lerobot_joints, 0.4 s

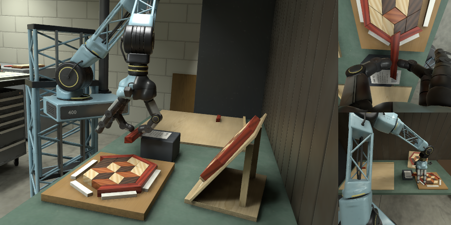R joints -45 38 -65 111 41 59 103, 651 -35 106, -1 0 -100, -79 -62 0, 12, tips 0 -19 158, 30 109 169, 0 16 160, -30 108 169. Torso joints 455. Base. Camera 1388 -508 361, -76 62 -21, 62 78 6
{"j1.pos": -44.8, "j2.pos": 38.0, "j3.pos": -64.8, "j4.pos": 110.8, "j5.pos": 40.9, "j6.pos": 58.7, "j7.pos": 102.9, "grip.pos": 8, "thumb_x.pos": 0.0, "thumb_y.pos": -19.4, "thumb_z.pos": 158.1, "index_x.pos": 30.3, "index_y.pos": 108.5, "index_z.pos": 169.5, "middle_x.pos": 0.0, "middle_y.pos": 15.8, "middle_z.pos": 159.8, "ring_x.pos": -30.3, "ring_y.pos": 108.2, "ring_z.pos": 169.1, "t1.pos": 454.9, "forward.pos": 0.0, "left.pos": 0.0, "turn_left.pos": 0.0}

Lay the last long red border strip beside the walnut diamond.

{"j1.pos": -30.6, "j2.pos": 41.1, "j3.pos": -61.7, "j4.pos": 105.9, "j5.pos": 42.1, "j6.pos": 59.6, "j7.pos": 93.4, "grip.pos": 0, "thumb_x.pos": 0.0, "thumb_y.pos": -18.0, "thumb_z.pos": 157.3, "index_x.pos": 30.3, "index_y.pos": 108.5, "index_z.pos": 169.6, "middle_x.pos": 0.0, "middle_y.pos": 12.3, "middle_z.pos": 158.2, "ring_x.pos": -30.3, "ring_y.pos": 108.6, "ring_z.pos": 168.9, "t1.pos": 455.0, "forward.pos": -0.1, "left.pos": 0.2, "turn_left.pos": 0.0}
